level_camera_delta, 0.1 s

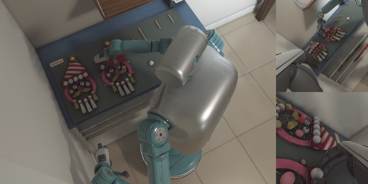R -250 1504 812, 0 100 0, -100 0 4, 21, tips 15 28 125, 24 65 125, 6 63 125. L -168 1272 214, 0 100 0, 29 0 -96, 96, tips 15 12 123, 21 -106 124, 4 -106 125. Base. Camera 1553, -2 92 39, 100 2 0

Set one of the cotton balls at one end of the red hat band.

R500502500500500500485t500508498i500496499m501497499 L500500500
